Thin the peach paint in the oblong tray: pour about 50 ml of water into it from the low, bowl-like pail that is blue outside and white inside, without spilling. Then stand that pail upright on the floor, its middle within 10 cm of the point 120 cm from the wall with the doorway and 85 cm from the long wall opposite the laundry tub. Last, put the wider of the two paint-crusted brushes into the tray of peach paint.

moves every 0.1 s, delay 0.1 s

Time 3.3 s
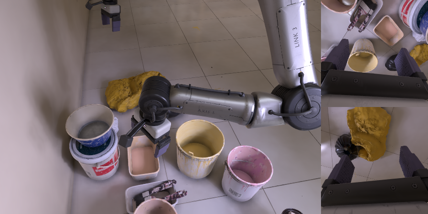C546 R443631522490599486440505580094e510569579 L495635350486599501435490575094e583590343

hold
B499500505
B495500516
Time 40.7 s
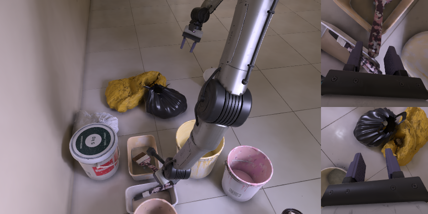C546 R538657510463580453407472524042e607570569 L505711364472589536578500562046e540592346

L502492497
L504484495
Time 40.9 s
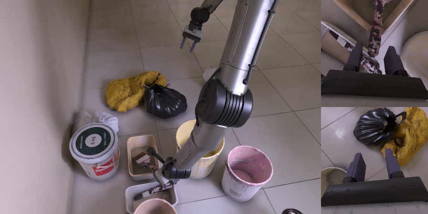C546 R538657510463580453407472525042e607570570 L505710364472589535578500562046e540591345

L505476495
L504467494
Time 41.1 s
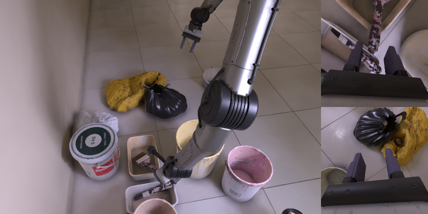C546 R538657510463580453407472524042e607570569 L506707363472589535578500562046e541588341

L503460495500500500518
L501453497
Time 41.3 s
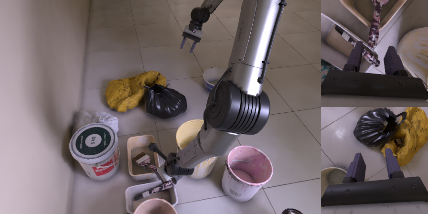C546 R538657510463580453407472525042e607570570 L507702362472589535578500562046e543583333

L500450500501500500537
L499452502
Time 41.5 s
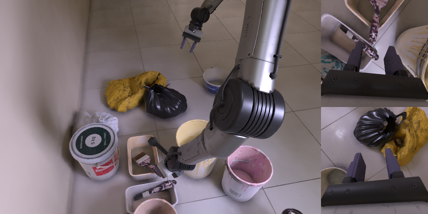C546 R538657509463580453407472525042e607570570 L507689362472589535578500563046e544575325

L498457503501500500540
L498468503500500500540e501476484
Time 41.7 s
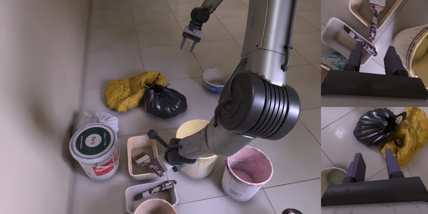C546 R538657509463580453407472525042e607570570 L507680362472589535578500563046e544567319

L499480502500500500540e501485491
L500491501501500500540e500493496
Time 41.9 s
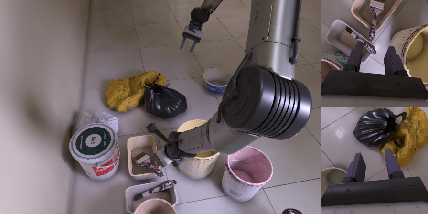C546 R538657509463580453407472524042e607570570 L506674362472589535578500563050e544562315

L500497501501501500540e499498499
hold
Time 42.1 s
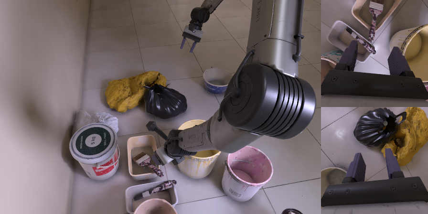C546 R538657510463580453407472524042e607570569 L506672362472589535578500563068e544560314

L499500500500500500500
hold
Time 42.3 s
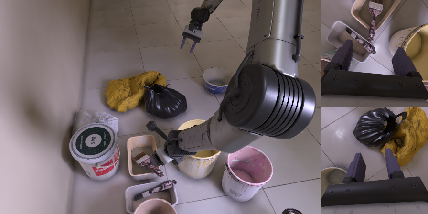C546 R538657510463580453407472524042e607570570 L506672363472589536578500562086e544560314

hold
hold
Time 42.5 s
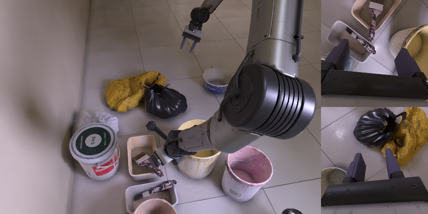C546 R538657510463580453407472525042e607570570 L506672362472589536578500562094e544560314

hold
hold
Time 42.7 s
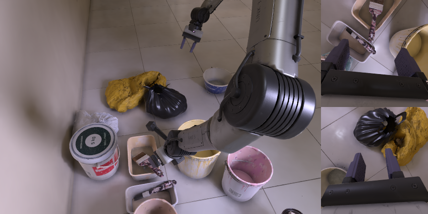C546 R538657510463580453407472525042e607570570 L506672362472589536578500562094e544560314

hold
hold
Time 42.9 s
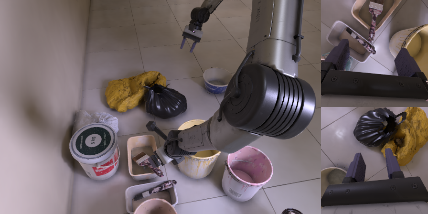C546 R538657510463580453407472525042e607570570 L506672362472589536578500562094e544560314

hold
hold
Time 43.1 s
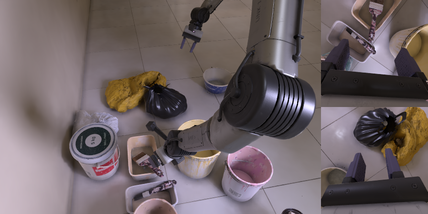C546 R538657510463580453407472525042e607570570 L506672362472589536578500562094e544560314

hold
hold
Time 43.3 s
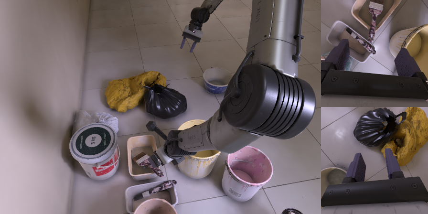C546 R538657510463580453407472525042e607570570 L506672362472589536578500562094e544560314

hold
hold
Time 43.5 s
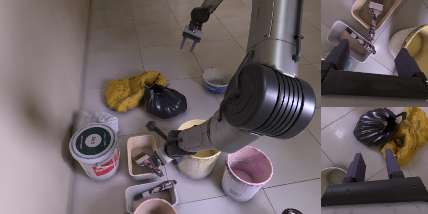C546 R538657510463580453407472525042e607570570 L506672363472589536578500562094e544560314

hold
hold
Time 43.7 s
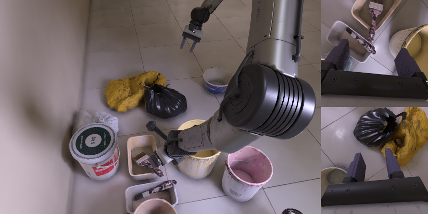C546 R538657510463580453407472525042e607570570 L506672362472589536578500562094e544560314

done
